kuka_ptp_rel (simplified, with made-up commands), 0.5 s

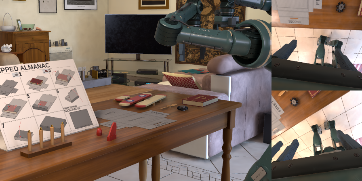R joints 118 7 -85 92 -62 96 -92, 349 52 323, 0 0 -100, 0 -100 0, 110. L joints 109 68 -82 127 112 -106 68, 325 266 271, 0 0 -100, 10 -100 0, 110. Torso joints 366. Base. Camera -1033 1426 445, 83 -53 -18, -54 -84 0

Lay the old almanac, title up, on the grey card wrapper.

R: PTP_REL {A1 0.00, A2 0.11, A3 0.02, A4 0.12, A5 0.01, A6 -0.02, A7 0.02}
L: PTP_REL {A1 0.04, A2 -0.09, A3 0.01, A4 0.03, A5 0.04, A6 -0.01, A7 0.12}
SET_base({forward 56.5, left 67.5, turn_left -0.32})
